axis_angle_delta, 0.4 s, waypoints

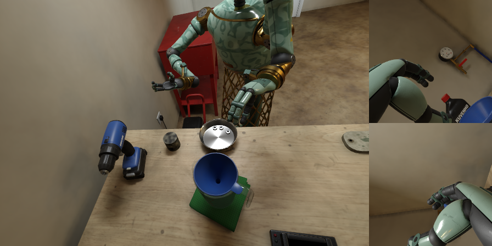R 455 -36 230, 41 39 83, 89 -35 -28, 60, tips 13 3 105, 18 75 105, 4 76 106. L 444 344 277, 75 16 -64, -63 -13 -77, 60, tips 12 -2 104, 18 -76 106, 3 -75 105. Camera 651 524 603, -25 -62 -75, -78 59 -22

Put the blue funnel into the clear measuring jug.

done
